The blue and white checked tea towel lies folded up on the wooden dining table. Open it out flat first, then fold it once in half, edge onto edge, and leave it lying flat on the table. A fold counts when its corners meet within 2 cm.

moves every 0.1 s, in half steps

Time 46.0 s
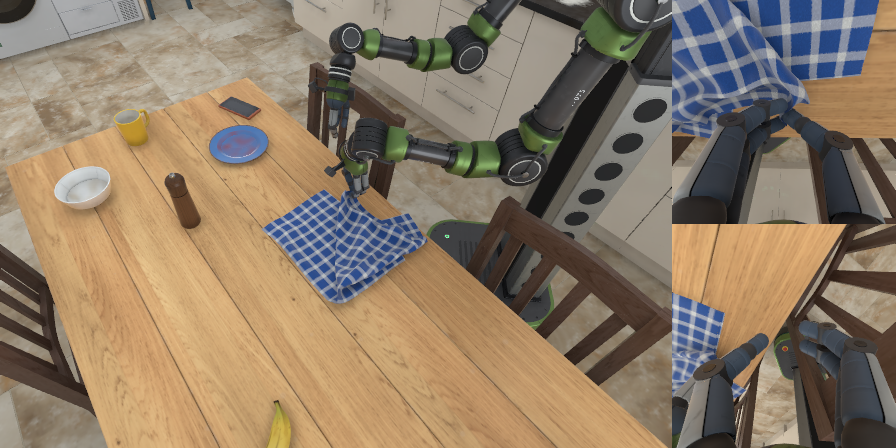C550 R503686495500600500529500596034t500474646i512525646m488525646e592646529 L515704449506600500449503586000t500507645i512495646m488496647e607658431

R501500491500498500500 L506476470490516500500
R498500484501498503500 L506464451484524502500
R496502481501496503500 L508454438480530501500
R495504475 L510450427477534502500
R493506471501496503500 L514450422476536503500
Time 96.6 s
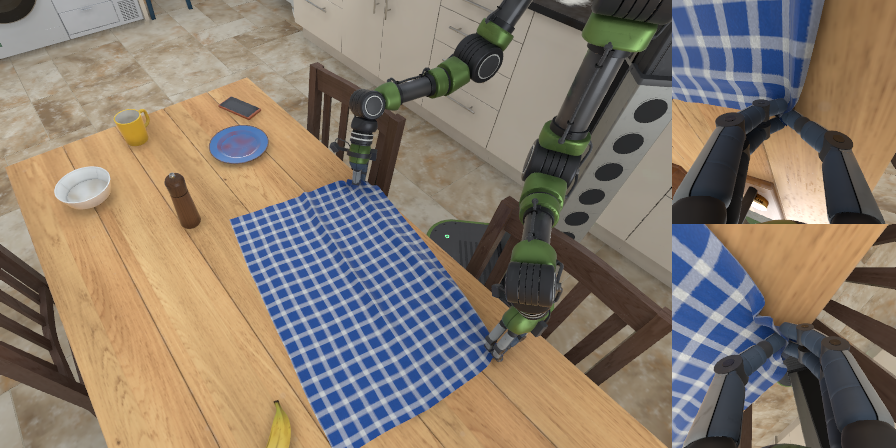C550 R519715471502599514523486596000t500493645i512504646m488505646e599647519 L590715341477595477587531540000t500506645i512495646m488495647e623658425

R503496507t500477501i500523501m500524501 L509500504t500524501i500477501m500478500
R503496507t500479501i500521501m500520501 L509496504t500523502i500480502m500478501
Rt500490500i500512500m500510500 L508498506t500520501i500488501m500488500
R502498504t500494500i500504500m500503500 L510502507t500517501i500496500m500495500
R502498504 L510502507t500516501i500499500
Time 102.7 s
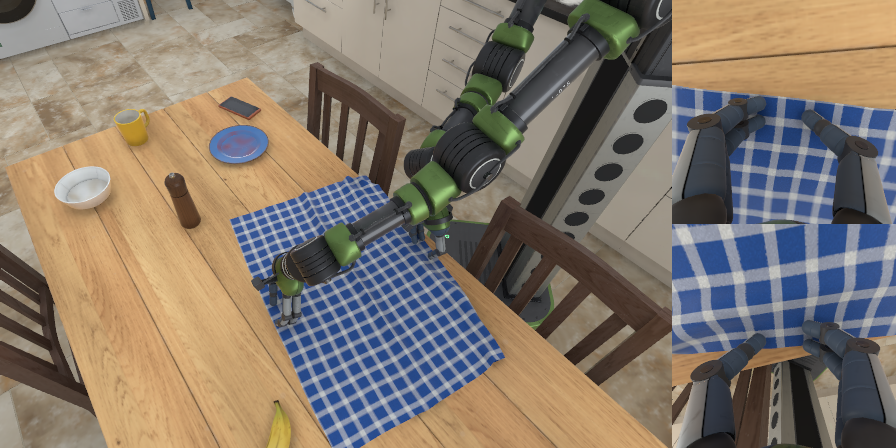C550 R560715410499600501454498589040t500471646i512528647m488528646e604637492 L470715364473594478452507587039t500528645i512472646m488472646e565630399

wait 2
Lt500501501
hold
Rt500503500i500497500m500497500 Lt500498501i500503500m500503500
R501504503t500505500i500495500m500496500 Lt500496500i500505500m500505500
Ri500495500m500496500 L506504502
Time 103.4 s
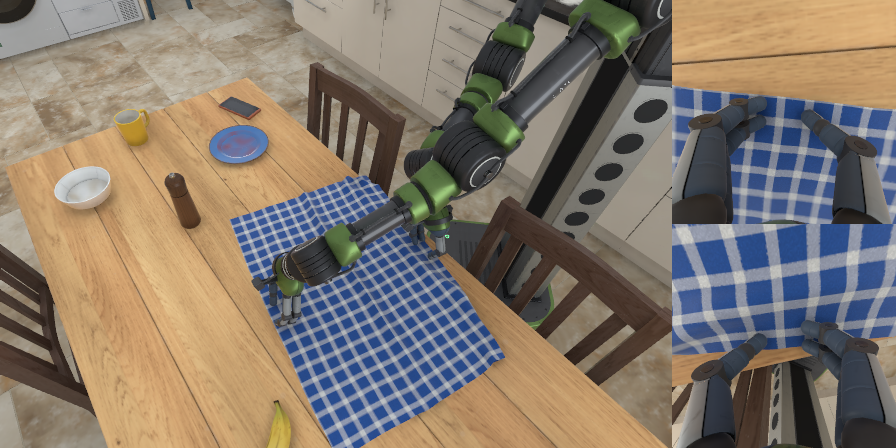C550 R560715410499600501454499589036t500473645i512526647m488526646e603637492 L470715364473594478452507587037t500528645i512474646m488474646e564629399

R501506503t500505500i500495500m500496500 Lt500495500i500505500m500505500
Rt500505500i500495500m500496500 Lt500495500i500505500m500505500
Ri500495500m500496500
Rt500504500i500495500m500496500 Lt500495500i500505500m500505500
Rt500504500i500495500m500496500 Lt500495500i500505500m500505500
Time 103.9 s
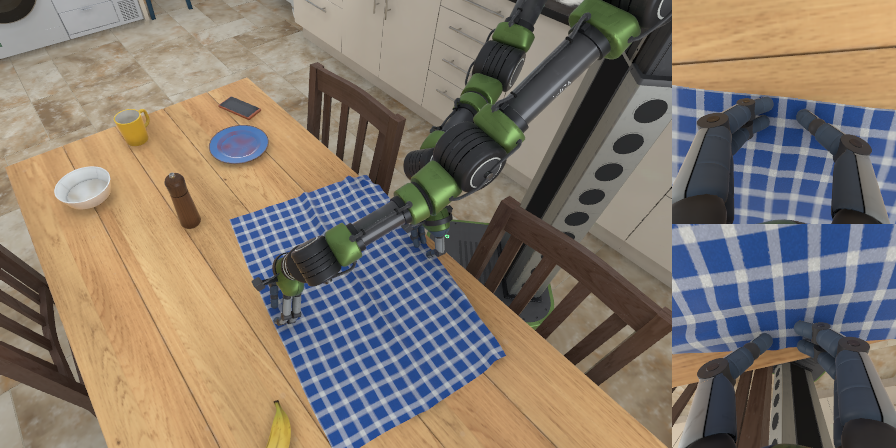C550 R560715410499600500454499589024t500479645i512519647m488521646e603637492 L470715364473594477452508587026t500522645i512480646m488477647e565629399

R504504505t500504500i500495500m500496500
Rt500504500i500495500m500496500 Lt500495500i500505500m500505500
Rt500504500i500495500m500496500 L504504505t500495500i500505500m500505500
R502506504t500504501i500495500m500496501
Ri500495500m500496501 Lt500495500i500505500m500501500
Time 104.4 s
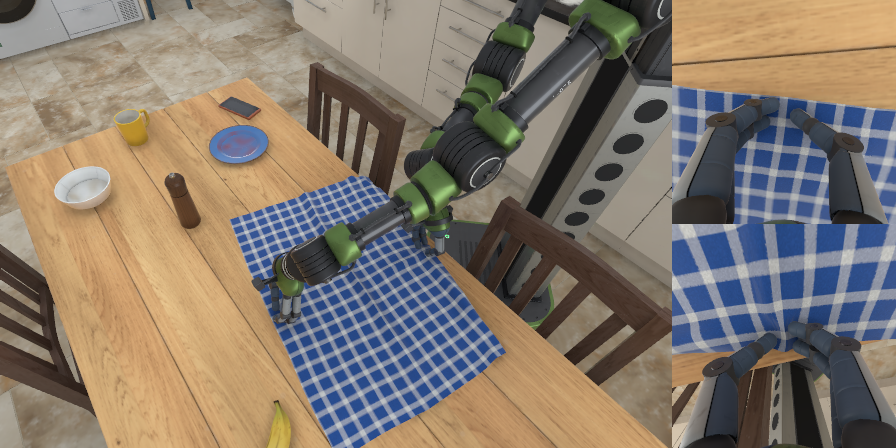C550 R560715410498600501454499589014t500484645i512512647m488516646e603637492 L470715364474594477452508587015t500515645i512487646m488477647e565629399

Rt500504500i500495500m500495500 Lt500495500i500505500
R501506506t500505500i500494500m500494500 Li500505500
Rt500505500i500494500m500494500 Lt500495500i500505500m500501500
Rt500505500i500494500m500495500 Lt500495500i500505500m500501500
Rt500505500i500494500m500494500 Lt500495500i500505500
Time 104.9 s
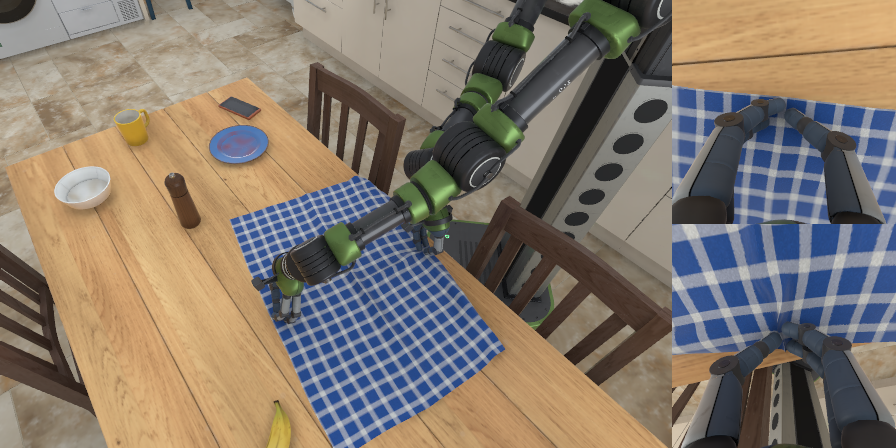C550 R560715410498600501454499589002t500489645i512506647m488510647e603637492 L470715364474594477452508587007t500509645i512493647m488477647e565629399

R504504505t500505500i500494500m500494500 Lt500495500i500505500
Rt500500499i500495499m500494500 Lt500495500i500505500m500500501
Rt500500499i500498498m500493499 Lt500497499i500503499m500502500
Rt500510495i500491495m500492496 Lt500488493i500511494m500511497
R503506502500500500500t500520491i500484492m500487493 Lt500479487i500518490m500519494
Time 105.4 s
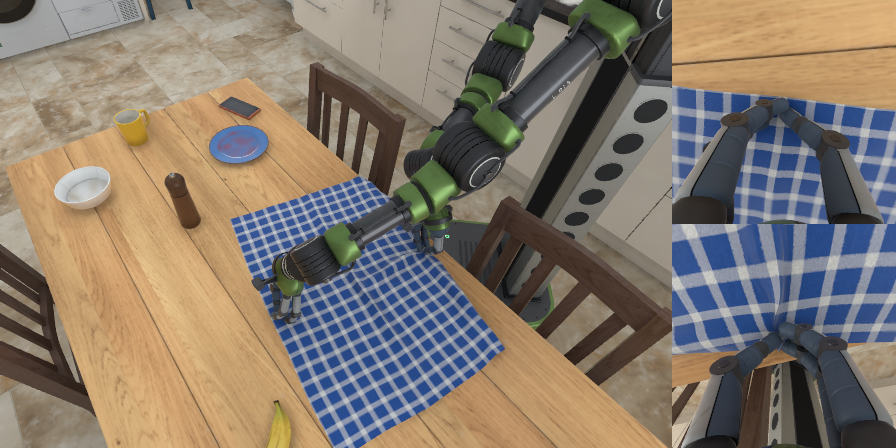C550 R560715410498600501454498589000t500489646i512503647m488503647e603637492 L470715364474594477452508587000t500504645i512497647m488477646e565629399

Rt500528485i500478489m500482489 L504504505t500476485i500521488m500522493
Lt500480487i500520489m500515495
Lt500484489
Lt500485490
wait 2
R506502506 L503486502t500488492i500516491m500506498
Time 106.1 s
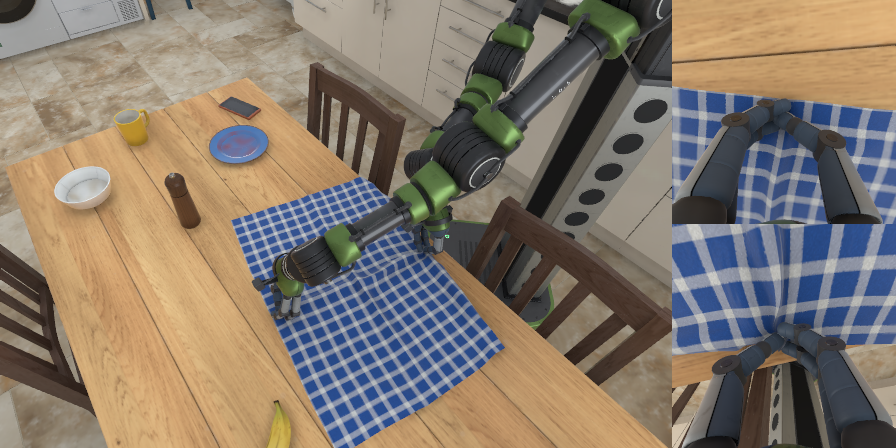C550 R560715410498600501454499589000t500492645i512502647m488503646e603637492 L470716364474594477452508587000t500496641i512499646m488490642e565629399

R507498507 L505474503t500506500i500498498m500495502
R512496508 L508464503t500526504i500478501m500481504
R515492510498500499500 L513462506502500497500t500538504i500472501m500477504
R521490512492500497500 L519466511507500493500m500479502
R524488514487500494500 L525474512511502488500t500521501i500480500
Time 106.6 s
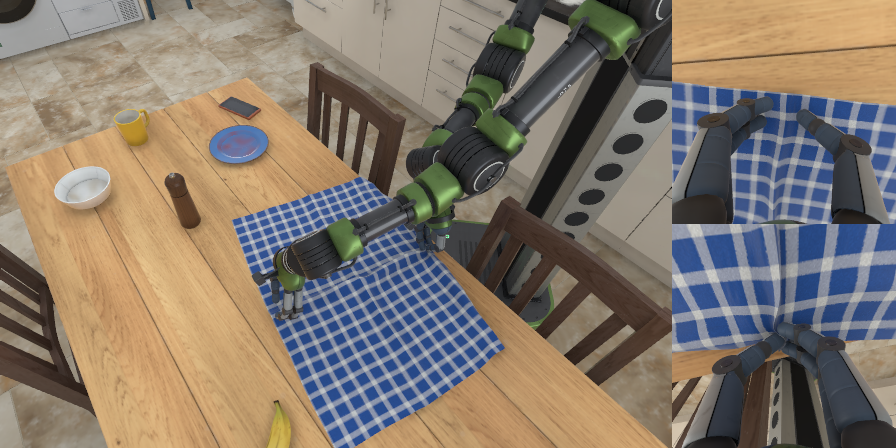C550 R562715411499600500454500589000t500492645i512502647m488503646e606640495 L472710365475595479452507588037t500528646i512476647m488471647e568633401

R523490516487500494500 L527482513515502486500t500508500i500489500
R520492513489500495500 L524486511512502486500m500498500
R513494509493500496500 L518490510
R508496506
L505496503501500498500
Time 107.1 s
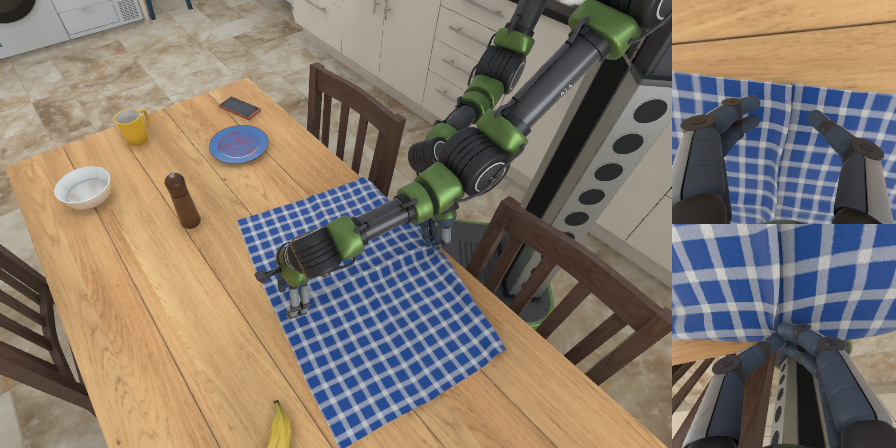C550 R565713413503600492455508589000t500492645i512502647m488503646e609644500 L476707367483598486454505588053t500536646i512466647m488465646e568633400

hold
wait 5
L503498502
hold
hold
L500512500499500504500t500499500i500501500
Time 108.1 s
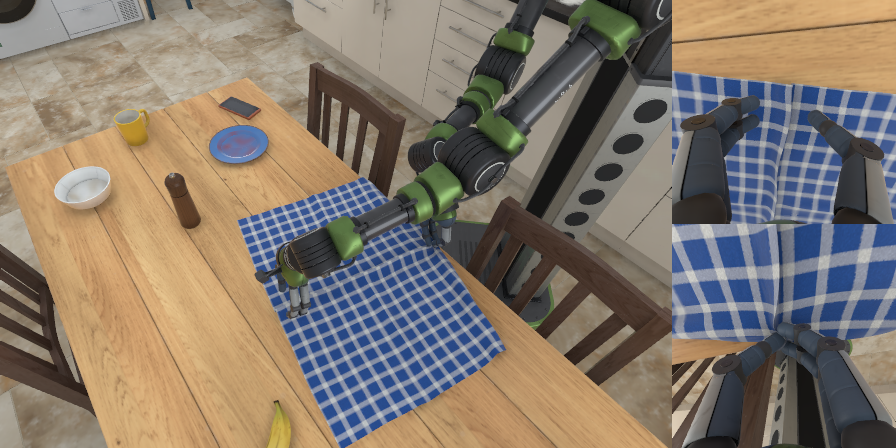C550 R565713413503600492455508589000t500492645i512502647m488503646e609644500 L476707367483598486454504589053t500536646i512466647m488465646e568633400

L495526497497500508500t500492499i500506499m500505500
L495534497t500497500i500503500m500503500
L497534498t500493499i500505499m500505499
L502528501t500486497i500512498m500512498
L503520502t500501500i500501500m500501500
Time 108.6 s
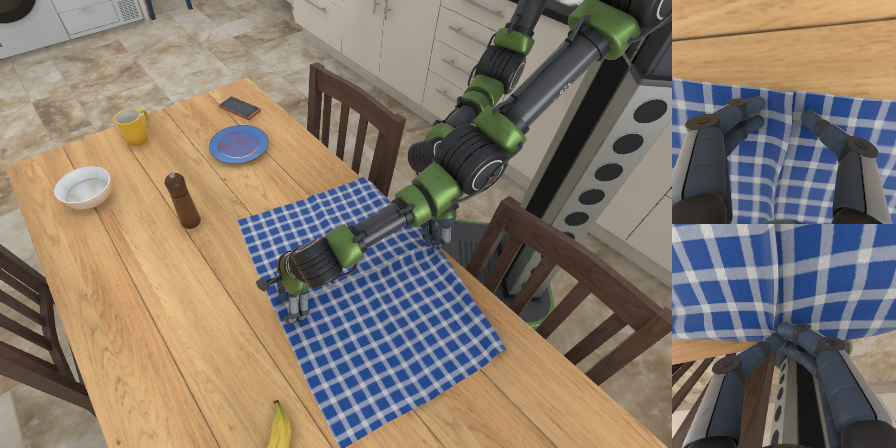C550 R565713413503600492455508589000t500492645i512502647m488503646e609644500 L475714367480597485454504588039t500528645i512472646m488471646e566630398

L503510502t500504501i500498501
hold
Lm500495502
Lt500505501m500495502
Lt500506501
Lt500498501i500504500m500501501
